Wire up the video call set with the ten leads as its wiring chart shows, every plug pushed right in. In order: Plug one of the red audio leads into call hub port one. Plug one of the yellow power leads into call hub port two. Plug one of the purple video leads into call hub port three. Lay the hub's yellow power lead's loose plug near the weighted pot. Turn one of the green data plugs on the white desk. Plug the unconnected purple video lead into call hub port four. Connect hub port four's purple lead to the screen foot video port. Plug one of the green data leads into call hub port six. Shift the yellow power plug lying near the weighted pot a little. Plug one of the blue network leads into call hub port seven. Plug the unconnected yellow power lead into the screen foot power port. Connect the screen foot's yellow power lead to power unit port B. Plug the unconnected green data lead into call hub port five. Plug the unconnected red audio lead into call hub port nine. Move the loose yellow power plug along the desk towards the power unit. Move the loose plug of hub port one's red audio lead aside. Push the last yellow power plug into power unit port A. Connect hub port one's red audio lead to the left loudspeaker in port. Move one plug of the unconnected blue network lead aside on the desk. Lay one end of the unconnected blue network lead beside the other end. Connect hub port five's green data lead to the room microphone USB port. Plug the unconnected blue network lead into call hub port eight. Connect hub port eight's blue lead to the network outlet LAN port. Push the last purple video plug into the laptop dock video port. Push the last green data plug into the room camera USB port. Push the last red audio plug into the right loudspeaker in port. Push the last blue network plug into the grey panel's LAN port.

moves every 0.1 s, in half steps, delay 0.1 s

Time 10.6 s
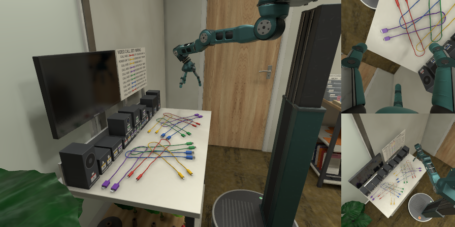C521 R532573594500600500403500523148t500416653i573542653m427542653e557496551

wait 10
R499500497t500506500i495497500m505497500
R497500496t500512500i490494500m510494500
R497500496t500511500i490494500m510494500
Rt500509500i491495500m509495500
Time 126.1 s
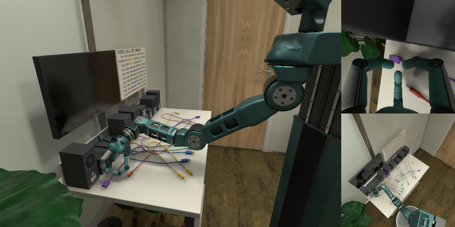C521 R437626409466581453548558566021t500481637i516509637m484509637e527592424

R488530485
R492524489500498500500
R497516496t500503500i497498500m503498500
R500512500t500505500i495497500m504498501
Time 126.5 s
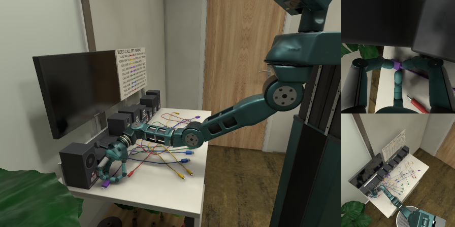C521 R435632406467581452546558567020t500481637i516509637m485509636e524589423

Rm503498501
R499506497t500504500i495497500m503498502
R498506495t500504500i500500499m503498502
R498504495t500505500m503498501
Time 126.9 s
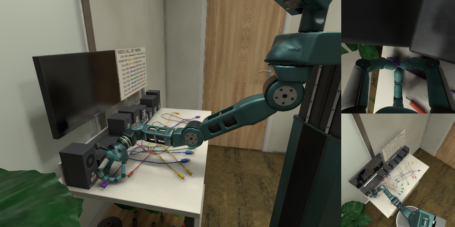C521 R435633406467581452546558567009t500486637i512507637m490506636e523589423

R500500496t500502500i502501500
R500500496t500503498i494497498m505497496
Ri494496497
Rt500502498i493496497
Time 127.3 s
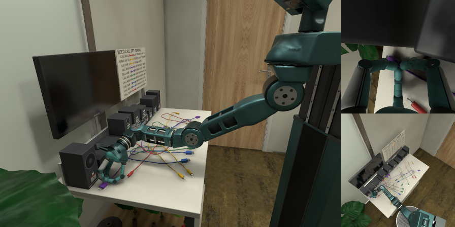C521 R435633405467581452546558567005t500490636i512507636m492505637e524589423

hold
R500500500t500502499m504498498
Ri495497497
hold
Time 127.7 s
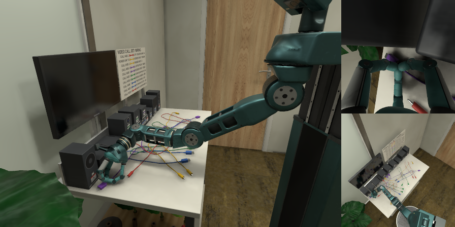C521 R434634405467581452546558567000t500491635i508505635m494504635e523589423

Rt500503498m505497497
Rt500504498i494496496m506497496
Rt500504497i493496495m507496495
R499502497t500504497i492496495
R499502497500498500500t500505496i491495494m508495494
Rm509495494
Rt500506496i490494493m509495493
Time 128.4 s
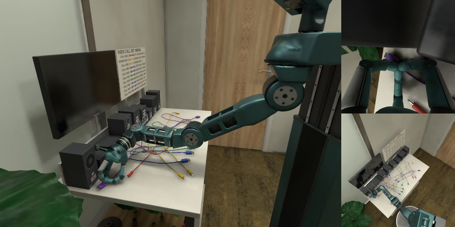C521 R434634405467581452546558567000t500492635i508505636m494504635e523589423

Rm510494492
Rt500507495i489493492m511494492
R501498498i488493491m512493491
R507492499t500508494i487493490m512493490
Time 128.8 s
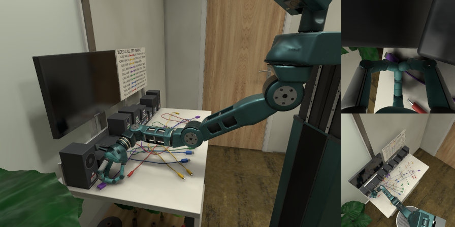C521 R434634405467581452546558567000t500493635i508505636m494504635e523589423

R515484497i486492489m513493489
R528472494t500509493m514492489
R539462493500502500500i485492488m514492488
R548460502500510500500t500510492i485491487
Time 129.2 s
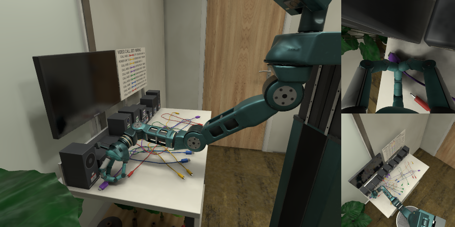C521 R438630404467581452546558567000t500493635i507504636m494503635e527594421

R554464518500520500500m515491487
R559470539499534502500t500511491i484491485m516491486
R560476558496546503500
R555482568496552503500
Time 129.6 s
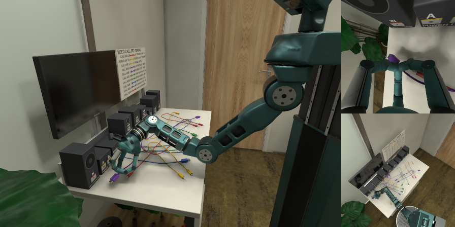C521 R449622408460581458556558559000t500493635i507504636m495503635e540607419

R548488574499554502500
R538494575501554503500
R528500577501556503500
R518506579499556502500
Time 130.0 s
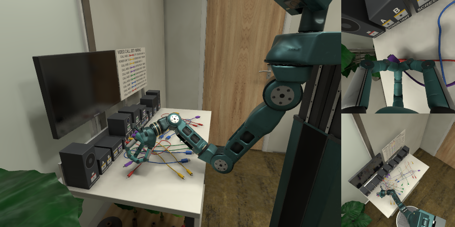C521 R460619425444580477573560532000t500493635i507504636m495503635e555616417

R508510581498556504500
R498516584501556503500
R488520581501552503500
R475522570501544503500i485491486
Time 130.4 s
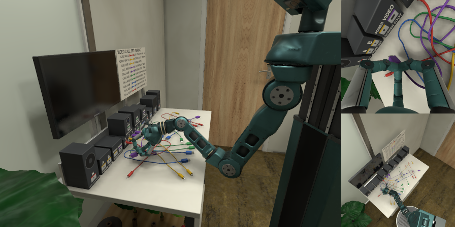C521 R462621444438578501578562498000t500493635i506503636m495503635e562619415

R463522555502532501500
R452520536500518500500
R450516519500508500500t500509494i487493489m513492489
R461512510t500505497i493496494m508495494
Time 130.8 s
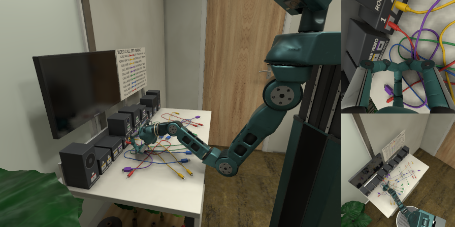C521 R455626457439578516575563479000t500493635i506503636m495503635e557618416

R478508504t500500499i498499498m503498498
R490502502t500499500i499500499m501499499
hold
hold
